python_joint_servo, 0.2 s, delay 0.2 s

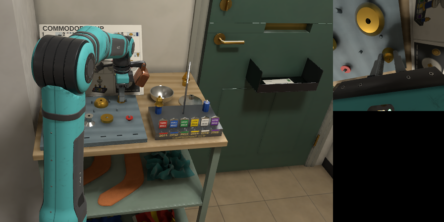R joints 5 7 107 0 66 70, 695 -57 820, 0 0 -100, 97 26 0, 26. Camera -502 -244 1590, 82 0 -57, 5 -100 8
arm.servo_j([0.090, 0.116, 1.869, 0.000, 1.153, 1.219])
arm.gripper.move(0.026)

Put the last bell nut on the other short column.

arm.servo_j([0.161, 0.088, 1.772, 0.000, 1.279, 1.135])
arm.gripper.move(0.000)
